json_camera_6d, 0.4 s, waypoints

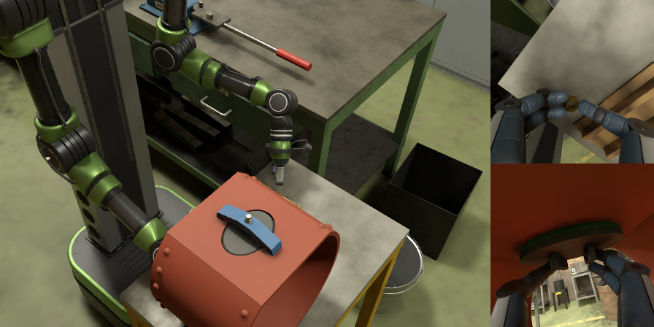R 5 156 1082, 61 0 -79, -57 69 -44, 43, tips 0 -27 143, 12 34 146, -12 32 147. L 96 40 1548, -1 68 73, -2 73 -68, 13, tips 0 16 129, 12 -14 130, -12 -14 131. Base. Camera 1169, 1 -68 -73
{"right": {"position": [0.005, 0.156, 1.082], "rotation": [-0.545, -0.722, -0.425, -0.571, 0.691, -0.443], "gripper": 0.043, "thumb": [0.000, -0.027, 0.143], "index": [0.012, 0.034, 0.146], "middle": [-0.012, 0.032, 0.147]}, "left": {"position": [0.096, 0.040, 1.548], "rotation": [1.000, 0.019, -0.009, -0.020, 0.730, -0.683], "gripper": 0.013, "thumb": [0.000, 0.016, 0.129], "index": [0.012, -0.014, 0.130], "middle": [-0.012, -0.014, 0.131]}, "base": [0.000, 0.000, 0.000]}

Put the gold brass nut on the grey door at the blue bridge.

{"right": {"position": [0.006, 0.151, 1.078], "rotation": [-0.550, -0.723, -0.417, -0.568, 0.691, -0.447], "gripper": 0.028, "thumb": [0.000, -0.003, 0.134], "index": [0.012, 0.007, 0.139], "middle": [-0.012, 0.007, 0.139]}, "left": {"position": [0.096, -0.061, 1.437], "rotation": [0.941, 0.151, -0.304, -0.322, 0.682, -0.657], "gripper": 0.000, "thumb": [0.000, 0.013, 0.127], "index": [0.012, -0.012, 0.129], "middle": [-0.012, -0.011, 0.130]}, "base": [0.000, 0.000, -0.001]}
